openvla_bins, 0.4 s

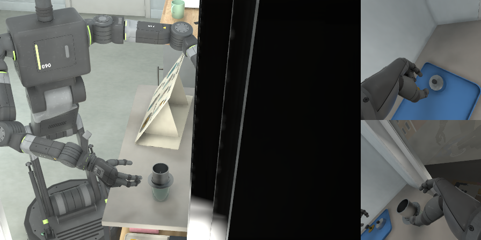R -165 180 1668, 85 7 52, 40 55 -73, 77, tips 15 1 124, 24 92 125, 7 93 125, -10 40 67, -21 39 60. L 198 69 1904, -3 80 60, -81 -37 46, 23, tips 15 -21 124, 15 -73 126, 6 -43 75, -10 -40 66, -21 -39 59. Base. Camera 1311, 3 -80 -60

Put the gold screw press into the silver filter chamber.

128 128 128 128 128 128 204 128 128 128 128 128 128 128 128 128 128 128 128 128 128 128 181 121 175 129 98 108 61 128 128 128 128 128 128 128 128 128 128 128 128 128 128 128 128 128 128
